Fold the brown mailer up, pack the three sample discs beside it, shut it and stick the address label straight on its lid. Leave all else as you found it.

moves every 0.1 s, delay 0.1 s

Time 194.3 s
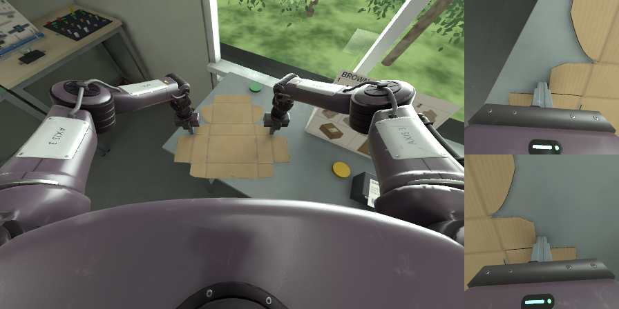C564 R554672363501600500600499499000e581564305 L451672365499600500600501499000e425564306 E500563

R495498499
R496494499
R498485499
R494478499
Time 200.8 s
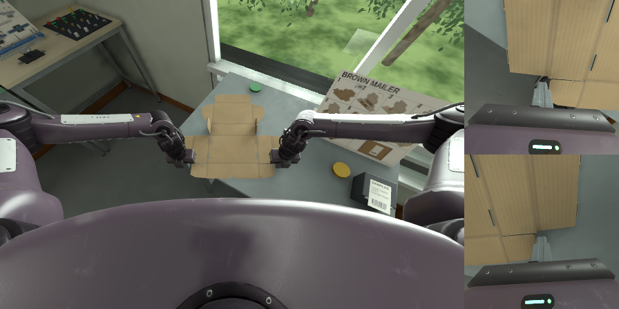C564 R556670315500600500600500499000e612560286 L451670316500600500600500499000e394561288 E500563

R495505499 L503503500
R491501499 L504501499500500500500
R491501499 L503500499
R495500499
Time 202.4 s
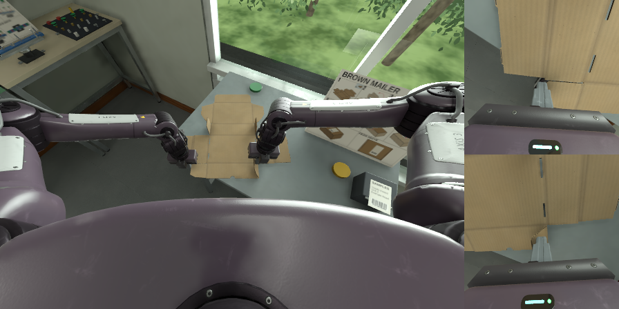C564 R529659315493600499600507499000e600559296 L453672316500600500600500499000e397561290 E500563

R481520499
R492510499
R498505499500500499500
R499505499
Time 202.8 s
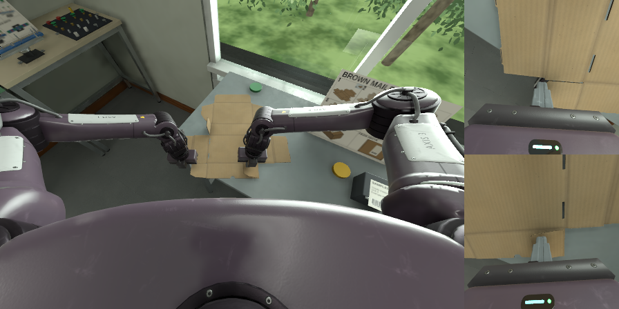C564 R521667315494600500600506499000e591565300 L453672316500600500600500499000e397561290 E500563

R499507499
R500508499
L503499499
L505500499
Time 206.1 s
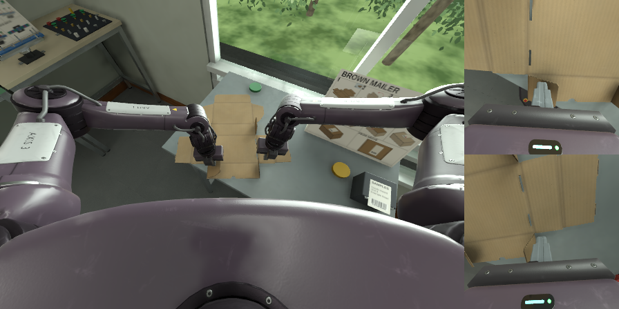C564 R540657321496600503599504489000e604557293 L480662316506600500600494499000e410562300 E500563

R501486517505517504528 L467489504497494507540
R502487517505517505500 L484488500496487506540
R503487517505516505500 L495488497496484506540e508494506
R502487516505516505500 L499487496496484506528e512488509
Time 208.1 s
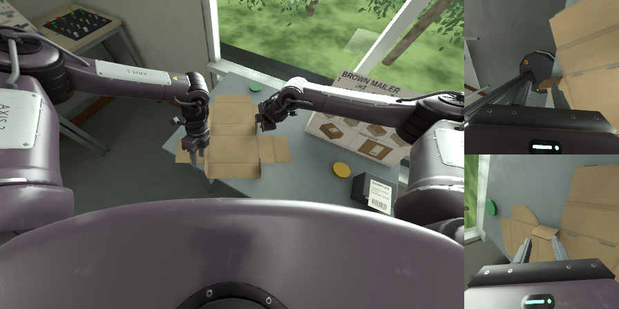C564 R536645363496586550514550415041e603562293 L469645313491592463541537583041e421542305 E500563

R497499509503510503500 L505500496496484505500e508503503
L505500496496484505500e504507503
R500499499 L505500496496483504500e501508501
L505499497496485503500e501507501
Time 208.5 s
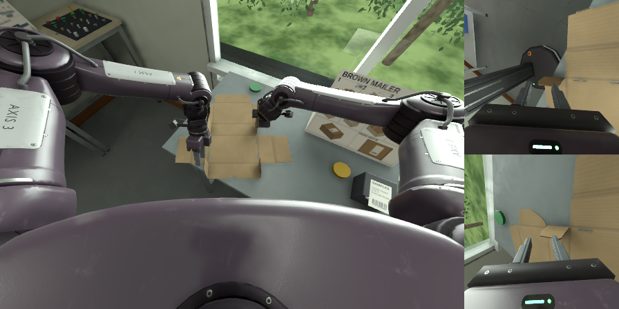C564 R535645368500584554498554416041e599564295 L471646311495589455516545588041e423543306 E500563

L503500498497491502500
L501499499499497501500
hold
hold
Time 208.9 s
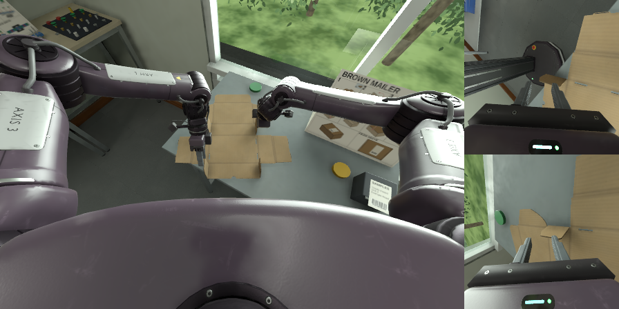C564 R535645368500584554499554416041e599564295 L473646311499587451501549587041e423545306 E500563

R499502499 L500502498
R498504500501499500500 L501504498501499500500
R497505500 L501505498
R498505500500499500500 L501505497500499499500
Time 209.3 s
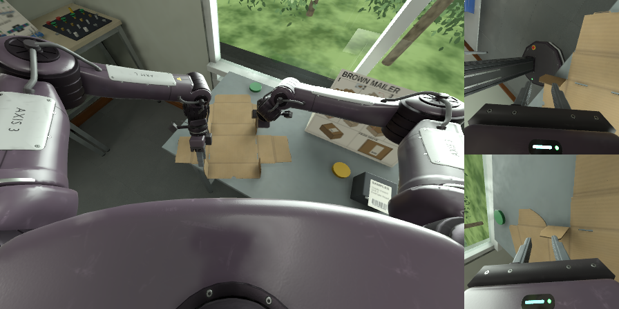C564 R535646368500584555499555416041e599565296 L473647311499587452500548587041e422546306 E500563

R498507499 L501507498
R499509498 L500509499500500500500
L500508501
R502506498 L499509504
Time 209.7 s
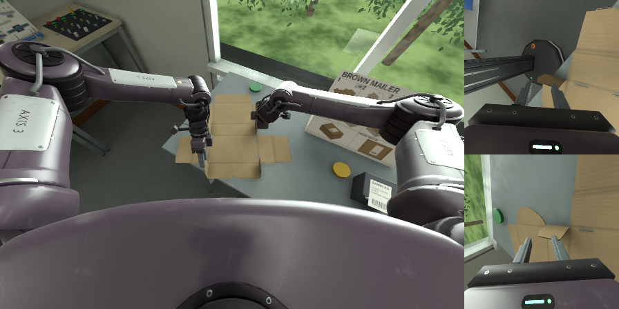C564 R534649369499583555500555417040e598566296 L473649311500588452500548588040e423548306 E500563

L499509513
R502506499499500499500 L499510522
L499513528501500500500
L499515528503501500500
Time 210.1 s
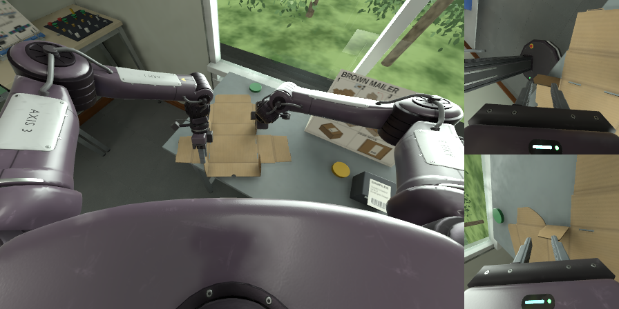C564 R534649370499583556500556417040e598566297 L473650318500588452499548588038e427548309 E500563

L499512520508501500500
R501506498 L499508513514500500500
R501507496 L498505512518500500500
R501509494 L498505512519500500500
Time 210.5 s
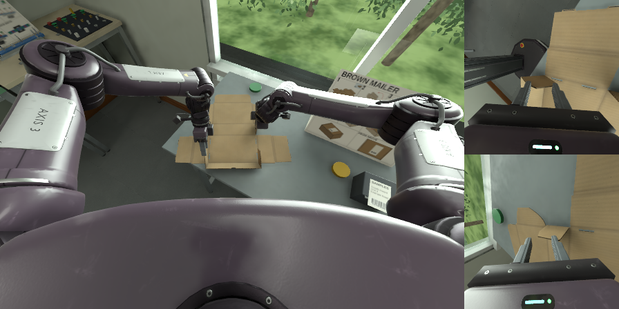C564 R534649369499583555500555417040e597566297 L473651327500592461500539592043e428548309 E500563

R501509487 L499505512519500500500e483492494
R502510480 L499505511518500501500
R503512476 L500505510518500501500
R503514474 L500504509519500500500
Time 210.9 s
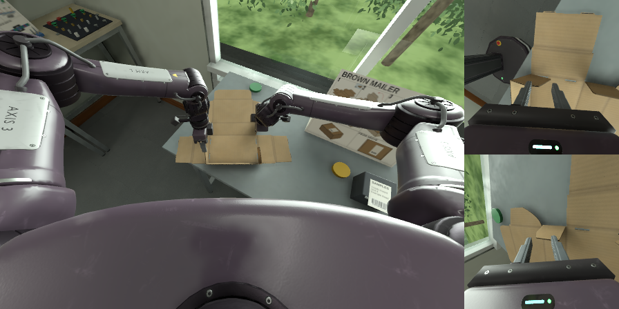C564 R534649366499583556499556417039e600566295 L473651333500599486499514599041e421544306 E500563

R503516473497500499500 L500504509519500500500
R503517474495499499500 L499504510518500500500
R503514479491499499500 L499505510518500500500
R502509482485500499500 L499506509518500501500
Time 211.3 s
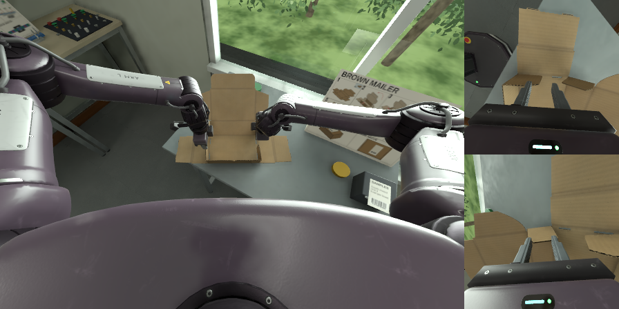C564 R534651356499584554500554416042e603568293 L473651338500599513499487599041e416543304 E500563

R501507481482500499500e488497509 L499508508518501501500
R502507480481500499500 L499509508516501500500
R502507480480500499500 L499507503510500500500
R502507482481500499500
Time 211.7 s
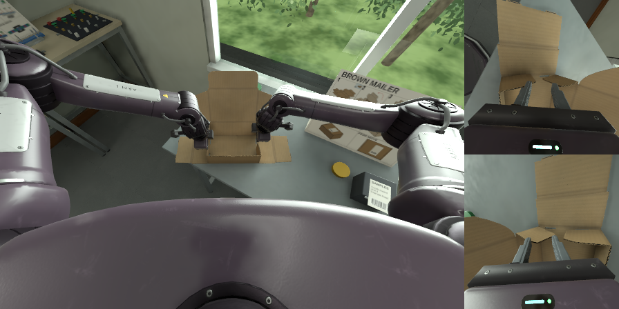C564 R534652349499594535500535406042e600567296 L473652342500593537500463593040e413544303 E500563

R501507485481500499500e485496510
R501507485481500500500e483490512
R501509484482500500500e482491512
R501511484483500499500e481494511
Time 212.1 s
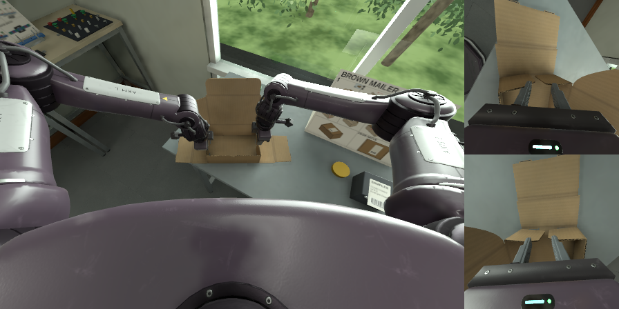C564 R534654343499600509501509400041e594564300 L473652342500592540500460592040e413545303 E500563

R501510488488500499500
hold
L499507502
hold
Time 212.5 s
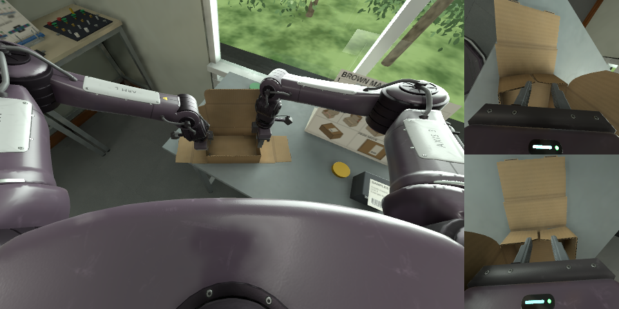C564 R534655339500600495500495400039e590562302 L474652342500592539500461592040e413545303 E500563

L498505502501501500460
L495495502500506501500e495493497
L490485501499511503500
L487486498498515503500e482491489
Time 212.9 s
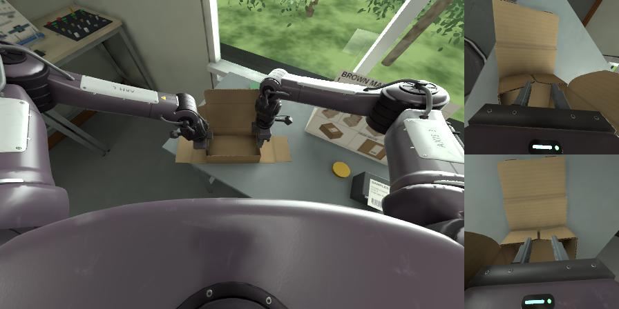C564 R534654339500600495500495400040e590562302 L472651342501592539503461592041e412543302 E500563

L484495496497517503500e478501487
L483500497497517503500e478506486
L483501497497517504500e481507487
L483501497496517504500e484504488
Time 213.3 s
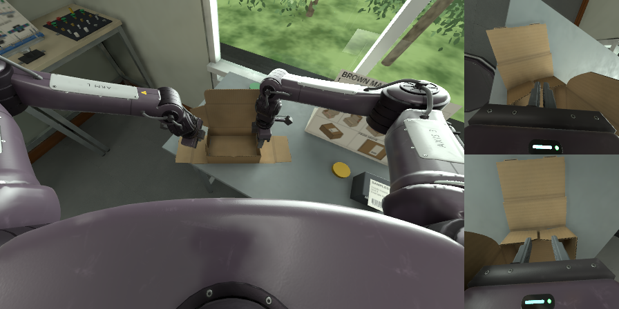C564 R534654339500600494500494400041e590562302 L466648341505594535528465590000e403541296 E500563

L483501497496517504500e486503489
L482502497497517504500e486507489
L482502497496517503500
L482503498496517503500
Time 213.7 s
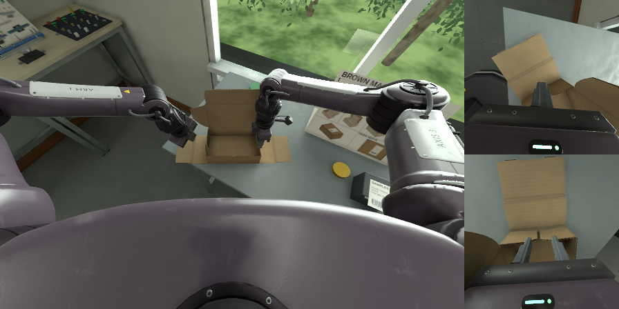C564 R534655339500600494500494400041e590562302 L458649340508596528552472581000e396544290 E500563

L483503499497517504500e495502495
L484506500497517504500e496506496
L484508501496517504500e500505500
L485510503496517504500e502504503
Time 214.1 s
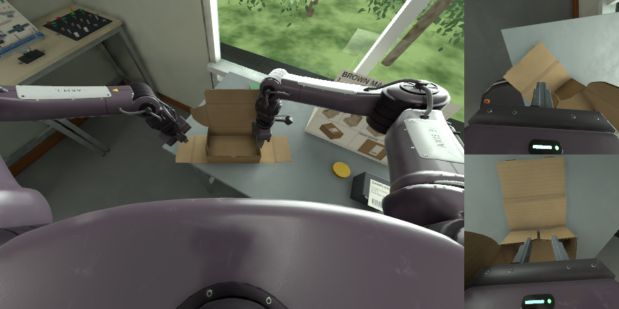C564 R534654339500600494500494400041e590561302 L450650340509598520573480565000e393544287 E500563

L485511504497517504500e503507504
L485513503497517504500e503508504
L486513503496517503500
L486511505496517503500
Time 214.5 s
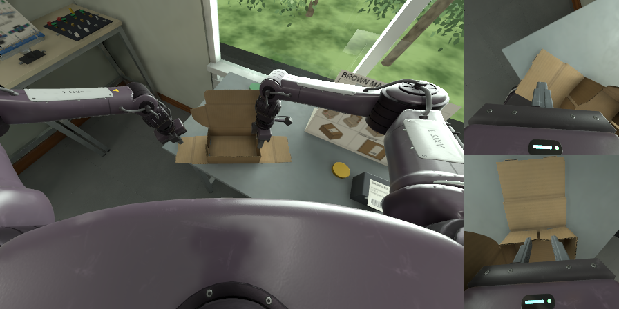C564 R534655339500600494500494400041e590562302 L443656341507599512588488545000e393548288 E500563

L485512504496517504500
L484512504497517504500
L484512504497517504500e509507509
L485512504497517504500e509511508
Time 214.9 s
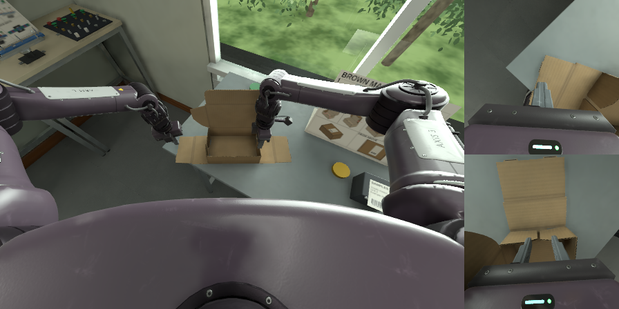C564 R534655339500600494500494400041e590562302 L436662343504600505598495521000e397549291 E500563

L486511503497515504500
L492506502498509502500
hold
hold
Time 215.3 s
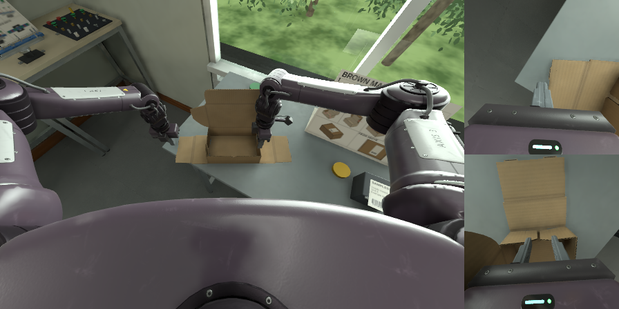C564 R534654338500600494500494400041e590562301 L431666345500600500600500500000e400551294 E500563

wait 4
L501500499
hold
hold
hold
L501507501
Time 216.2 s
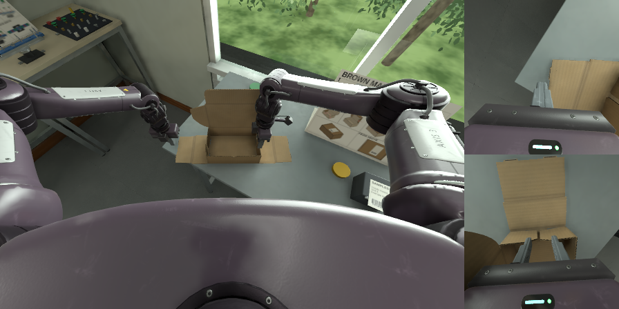C564 R534654338500600494500494400041e590562302 L431666345500600500600500500000e400551294 E500563

L501514503
L501515501
L502510500
L507504499
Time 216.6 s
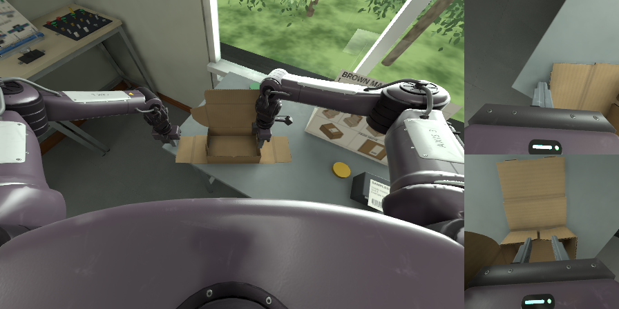C564 R534654338500600494500494400041e590562301 L431672346500600500600500500000e402554295 E500563

L512502500
L511501500500501500500
hold
L507498499
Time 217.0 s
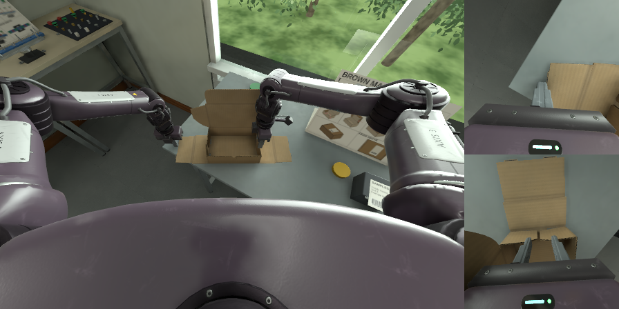C564 R535655339500600494500494400041e590562302 L433672346499600500600501500000e403555296 E500563

L507494499500500498500
L509485500500501494500
L512478500500501490500
L514477499500501487500
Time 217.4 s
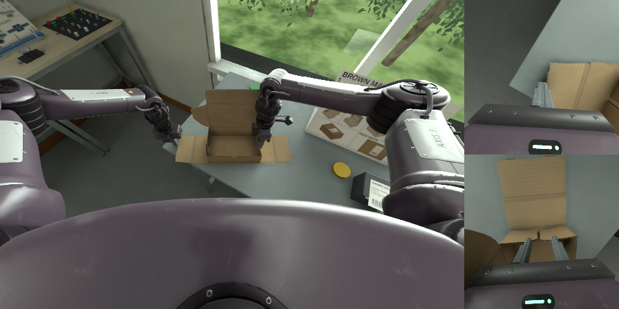C564 R534654338500600494501494400041e591562301 L434668346504600500600496500000e402553295 E500563

L514480499500500484500
L517484499500500482500
L519486499500500482500
L524492499503500484500
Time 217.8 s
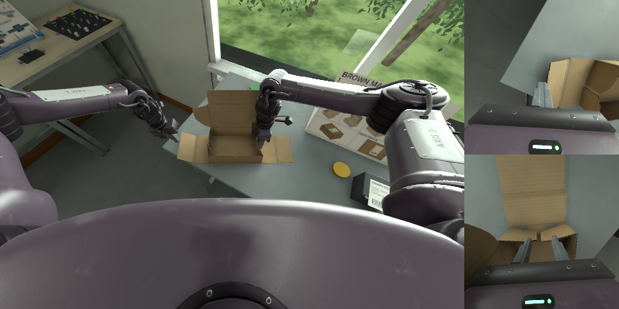C564 R534655338500600494501494400041e591562302 L439660346526597500597474500000e395552289 E500563

L529499499506499485500
L531506498509497487500
L528509499511495488540
L522497499512493488540
